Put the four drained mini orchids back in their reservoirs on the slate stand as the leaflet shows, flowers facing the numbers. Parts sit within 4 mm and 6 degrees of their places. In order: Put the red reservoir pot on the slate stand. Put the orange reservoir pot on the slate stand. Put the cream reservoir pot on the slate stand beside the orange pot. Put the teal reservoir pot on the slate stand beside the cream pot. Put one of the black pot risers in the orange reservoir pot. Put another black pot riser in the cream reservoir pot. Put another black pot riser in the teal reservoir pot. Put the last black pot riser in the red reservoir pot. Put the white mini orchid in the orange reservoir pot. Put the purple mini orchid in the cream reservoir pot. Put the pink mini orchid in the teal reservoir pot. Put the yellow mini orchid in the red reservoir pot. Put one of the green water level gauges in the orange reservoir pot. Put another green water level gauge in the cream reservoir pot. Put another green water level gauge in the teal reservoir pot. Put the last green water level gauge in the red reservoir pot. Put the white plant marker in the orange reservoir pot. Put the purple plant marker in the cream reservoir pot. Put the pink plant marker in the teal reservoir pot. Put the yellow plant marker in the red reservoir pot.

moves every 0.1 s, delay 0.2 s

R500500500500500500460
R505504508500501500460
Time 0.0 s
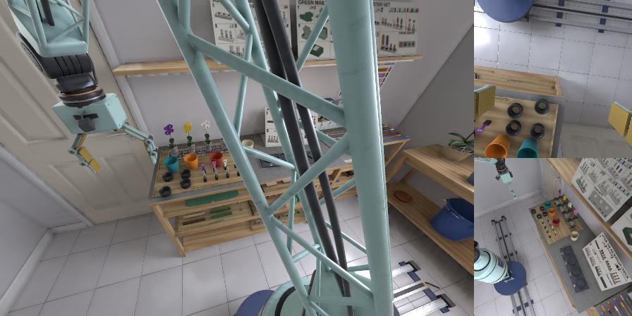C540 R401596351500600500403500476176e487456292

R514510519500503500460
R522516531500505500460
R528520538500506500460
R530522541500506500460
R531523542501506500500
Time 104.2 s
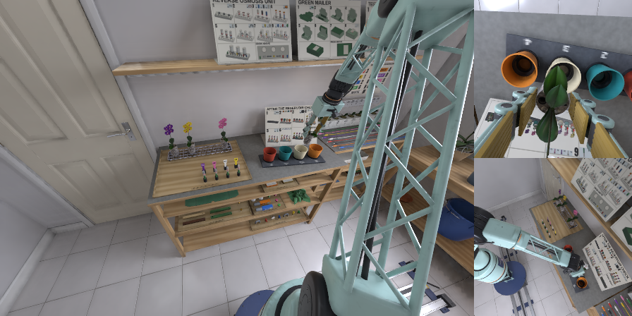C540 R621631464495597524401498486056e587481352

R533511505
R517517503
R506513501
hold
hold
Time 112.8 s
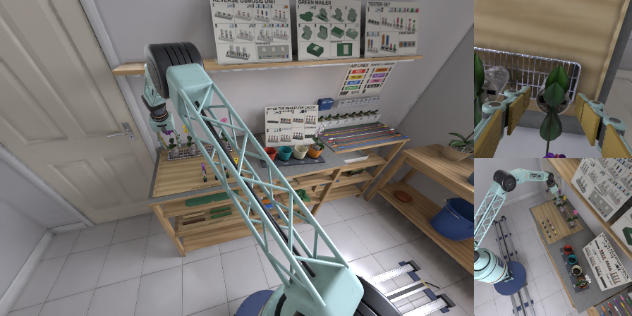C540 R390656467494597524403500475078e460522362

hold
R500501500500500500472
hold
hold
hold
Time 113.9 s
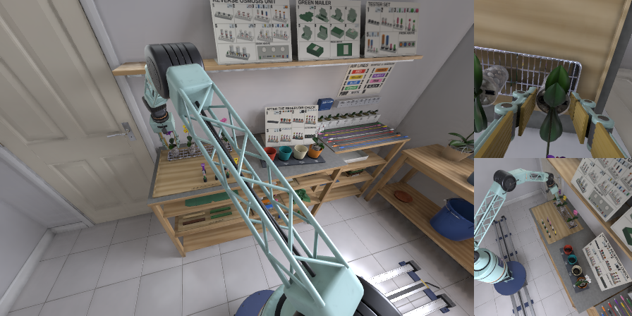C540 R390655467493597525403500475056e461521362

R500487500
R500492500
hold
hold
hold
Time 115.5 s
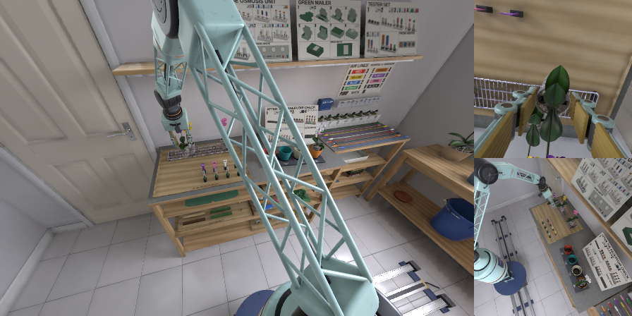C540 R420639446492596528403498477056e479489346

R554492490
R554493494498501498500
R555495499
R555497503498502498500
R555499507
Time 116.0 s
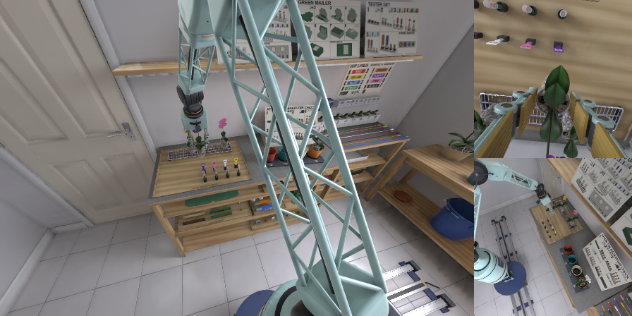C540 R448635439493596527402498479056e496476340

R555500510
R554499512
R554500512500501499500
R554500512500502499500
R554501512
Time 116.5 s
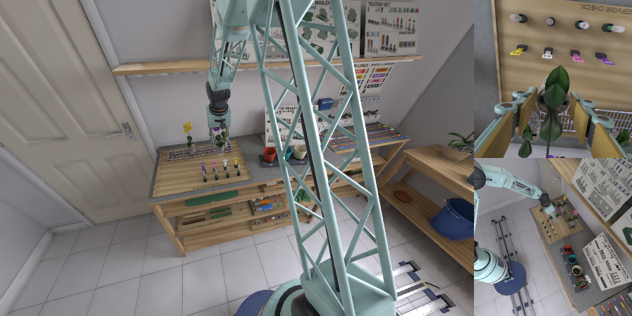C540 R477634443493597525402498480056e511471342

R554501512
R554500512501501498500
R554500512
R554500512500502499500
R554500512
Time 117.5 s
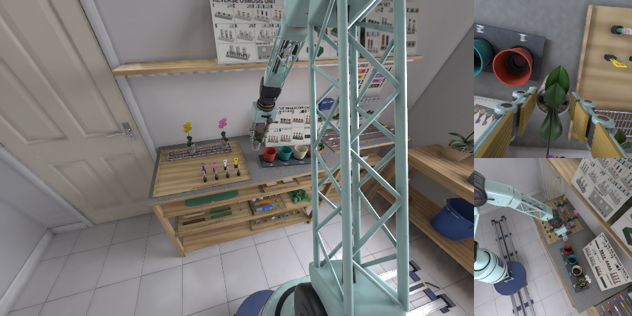C540 R536635456494597525401498483056e542472349

R555499509
R555498509
R554498507501501498500
R555498506
R554498505501502498500
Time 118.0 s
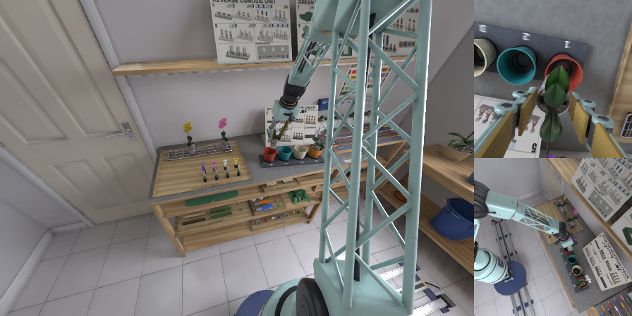C540 R565634461494597525401498484056e558474352

R555498504
R555496503
R554496503500501499500
R550498502
R544501501
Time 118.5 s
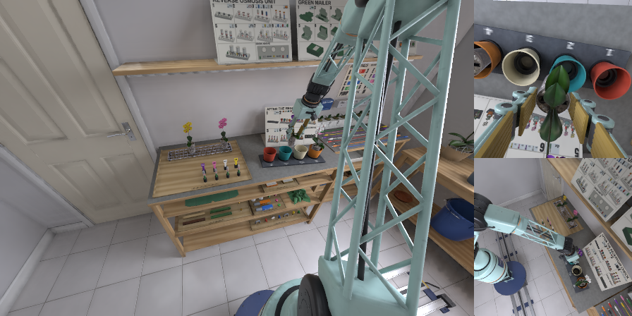C540 R594633463495597525401499486056e573477352

R530508500501501499500
R516513500
R505512500
hold
hold
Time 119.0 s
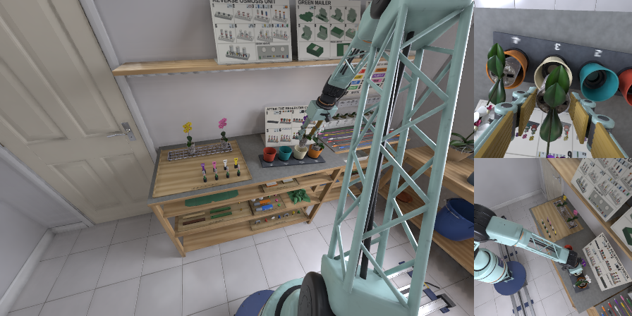C540 R612637463495597525401499487056e584481354

hold
R500514501500501500500
R500528502
R500535502
R499529499
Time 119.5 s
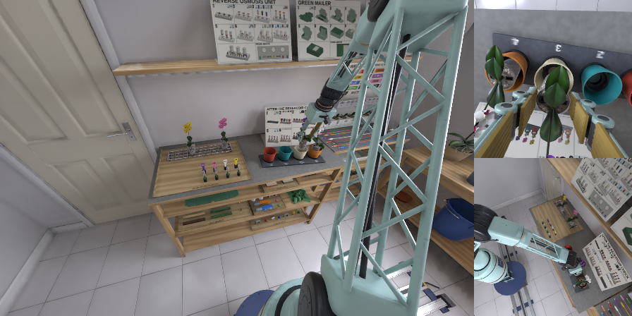C540 R612643463496597525401499488056e585485357

R500522499
R500517500
R500509500
hold
hold
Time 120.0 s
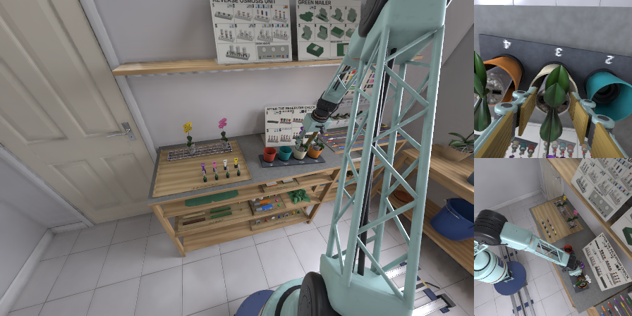C540 R611654463496597526401499488056e587490362

hold
R500500500500500500522
hold
hold
hold
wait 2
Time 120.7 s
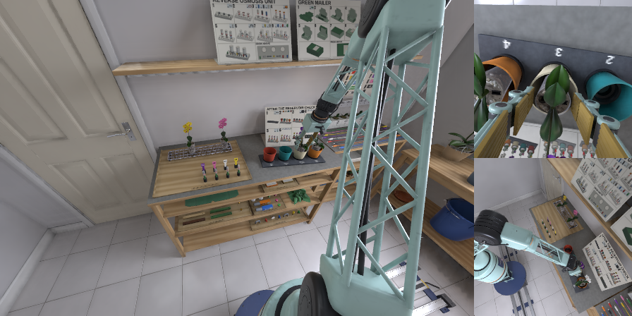C540 R611655463496597526401500488073e587490362

R500492498
R499478493
R493463491
R484456493499499500500
R474455496
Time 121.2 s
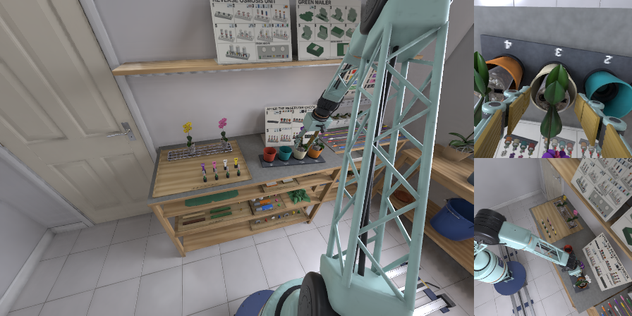C540 R611650462497597526401500488078e586487360

R467457498499499500500
R461462500499498500500
R456468502
R452475503498498501500
R449482503
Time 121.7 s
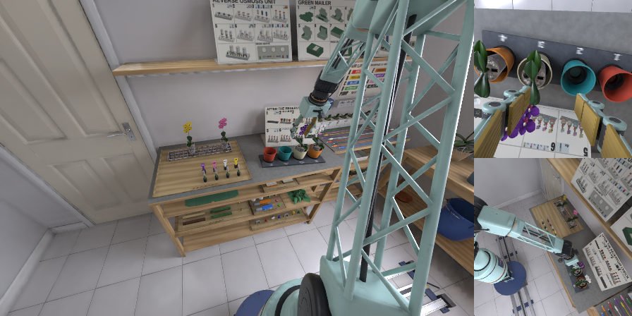C540 R595626460497597526401501486078e572472347

R446491504499498501500
R445500504
R446507505500498501500
R447512505
R447516505
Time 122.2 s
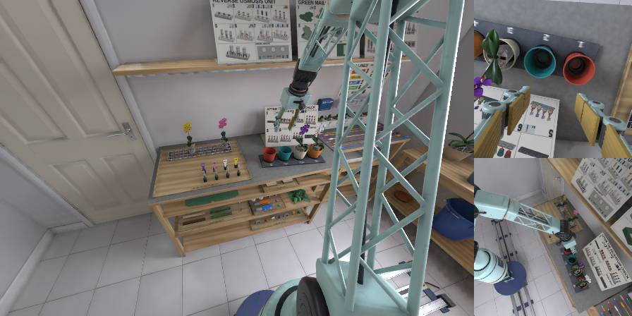C540 R570620462497597524401501484078e560470346

R448518505501498501500
R448519505
R448518505
R448517506500499502500
R448516507501498502500
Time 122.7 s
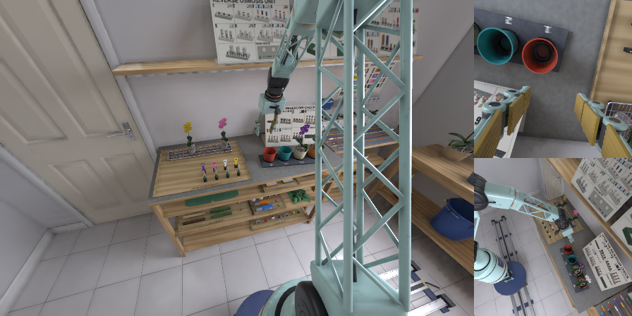C540 R539629465496597525402501481078e543474352

R448514508501498501500
R447511508501498501500
R447510509
R447507511
R447505512501498501500
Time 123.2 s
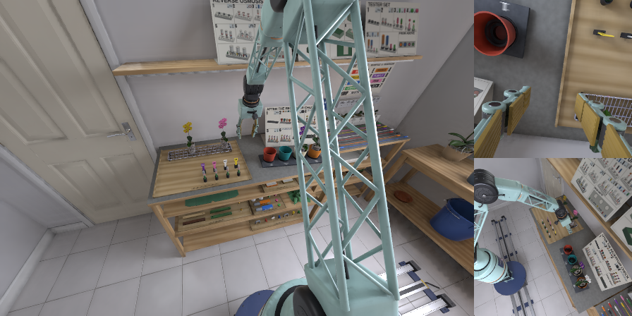C540 R513636469496597525402501479078e531480357

R448503513
R455501511
R465500509501499502500
R479499506
hold
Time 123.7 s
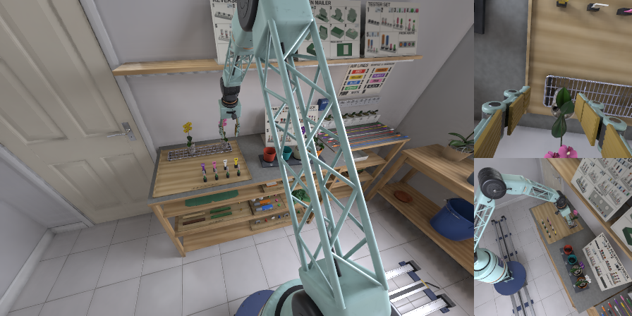C540 R484638475496597524403501477078e514488363

R499500500
hold
hold
R497510510
R495521520
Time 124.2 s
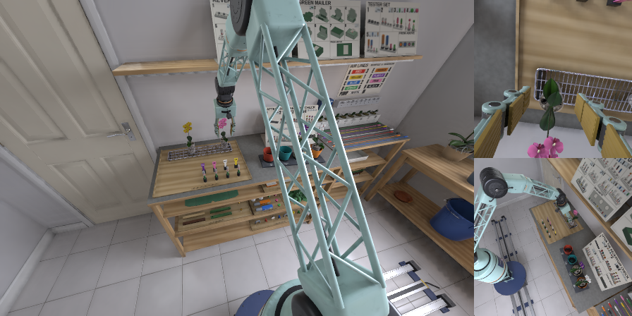C540 R480638477494597525403500476078e514488363

R493532526
R494533523
R495530518
R497525511
R499513505
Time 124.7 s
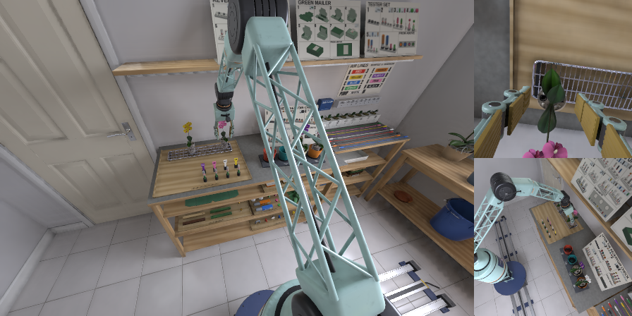C540 R478649486494597524403500476078e511500372

hold
hold
hold
hold
R500500500500501500472
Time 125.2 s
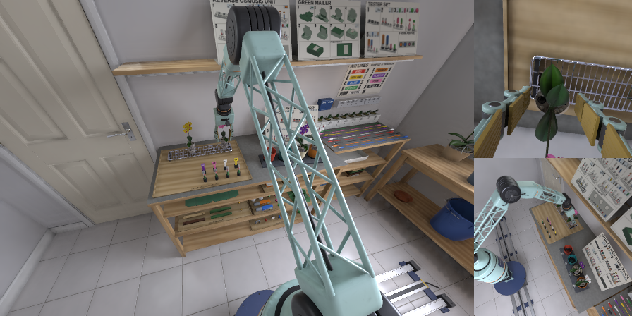C540 R477656489494597525403500476078e510505376

hold
R500500500500500500500
hold
hold
hold
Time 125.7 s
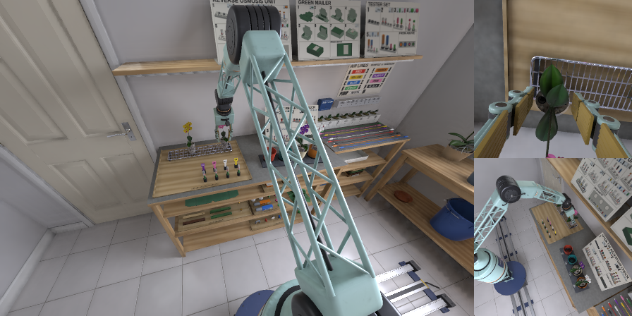C540 R477656489494597525403500477059e510505376

R500499500
R500494500500500500493
R500487500
R500484500
R500487500
R500493500
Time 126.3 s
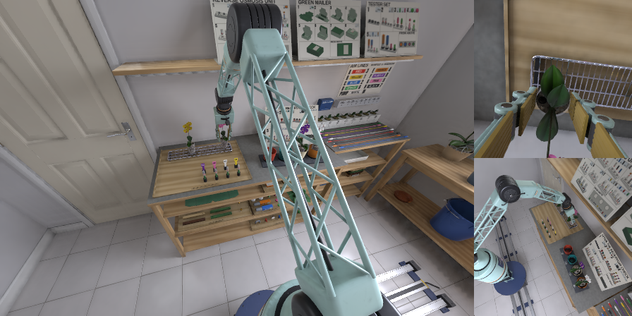C540 R477653489494596525403500477056e510503375

hold
hold
hold
R514496497
R530492493500501500500
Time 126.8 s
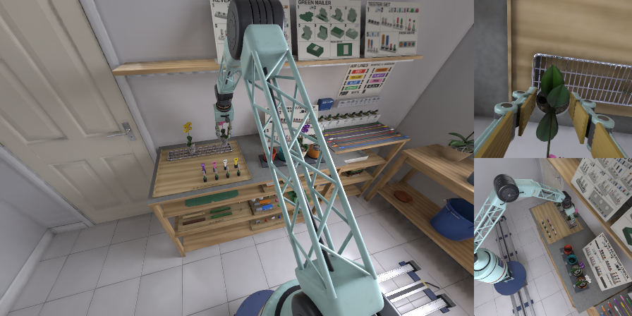C540 R477650489494597525403500477056e511502374

R543488489
R548488487500502500500
R551488487
R551488486498502499500
R552489487498502499500
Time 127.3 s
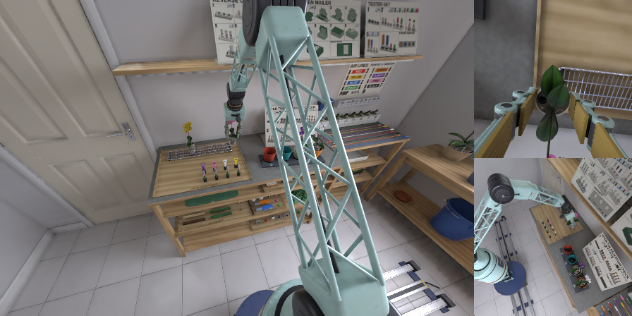C540 R496646484493596527402499479056e520494370

R552490487498502499500
R552490487499502499500
R551491487499502499500
R551492486499502499500
R552492486499502499500
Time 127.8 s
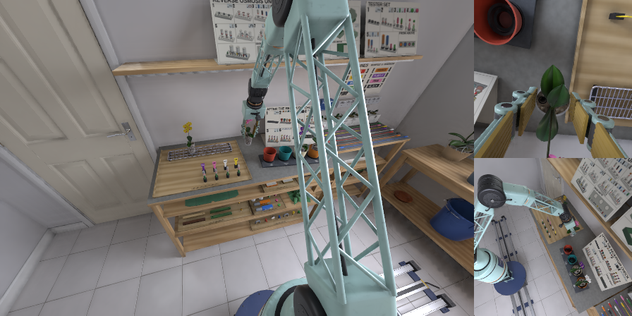C540 R524640477494596527402499482056e536485363

R552492486499502499500
R552493487499502499500
R552494487
R552493486499502499500
R552493486499502499500
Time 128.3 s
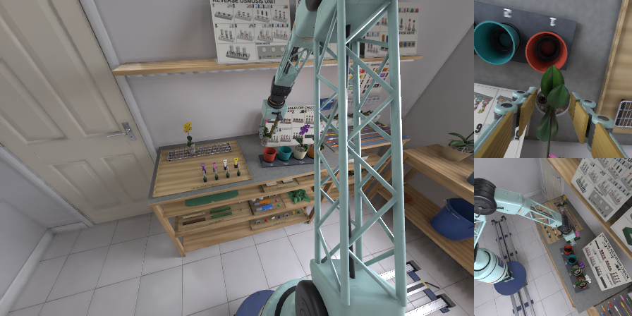C540 R552636469495596527401499485056e551479357

R551494486499502499500
R547495488499502499500
R540498490
R527507493
R515514496499501498500
